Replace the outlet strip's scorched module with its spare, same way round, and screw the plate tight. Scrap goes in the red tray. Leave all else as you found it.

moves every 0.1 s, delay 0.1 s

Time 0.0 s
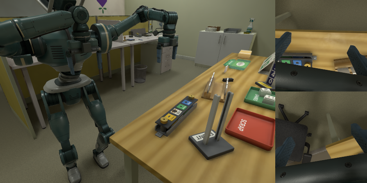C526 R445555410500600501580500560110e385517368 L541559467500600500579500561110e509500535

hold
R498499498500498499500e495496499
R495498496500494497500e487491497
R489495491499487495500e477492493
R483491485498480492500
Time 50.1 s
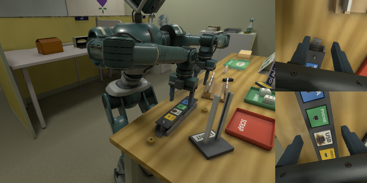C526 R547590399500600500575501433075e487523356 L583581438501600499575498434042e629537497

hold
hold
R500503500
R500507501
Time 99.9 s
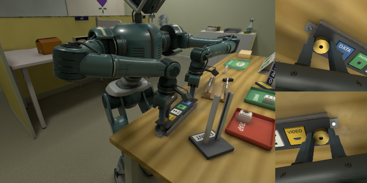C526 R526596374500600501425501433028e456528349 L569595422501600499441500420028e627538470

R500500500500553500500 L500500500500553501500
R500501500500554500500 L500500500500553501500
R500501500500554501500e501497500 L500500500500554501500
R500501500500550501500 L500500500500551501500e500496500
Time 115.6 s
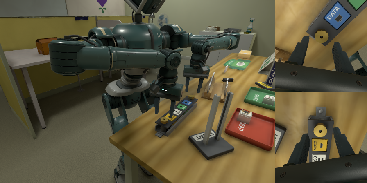C526 R524583374499600500406499535046e453521350 L570582424501600499401501515046e627529473

R492465497500471500500 L502465508500470500500
R494474497500477500500 L502475506500478500500
R496484498500485500500 L502484504500486500500
R498493499 L501493502501493500500
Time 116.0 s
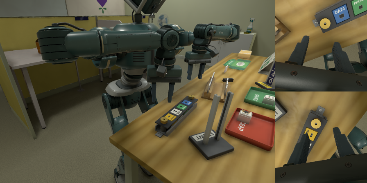C526 R521570372500600500400500497046e449517351 L570569428501600499403501477046e627523476

L500498500
R500500500500500501500
hold
R500500500500500500500
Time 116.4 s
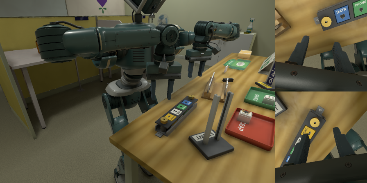C526 R520569372499600500400499494046e449517351 L570568428501600500404501473046e627522476

hold
L500500500
hold
hold
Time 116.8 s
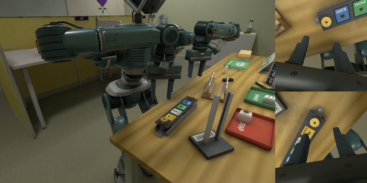C526 R520569372500600500400500494046e449517351 L570568428501600500404501474046e627522476

hold
hold
hold
hold
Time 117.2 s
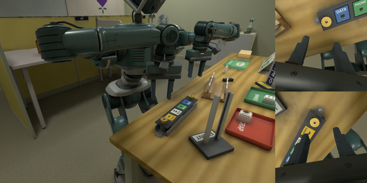C526 R520569372500600500400500494046e449517351 L570568428501600500404501474046e627522476

done
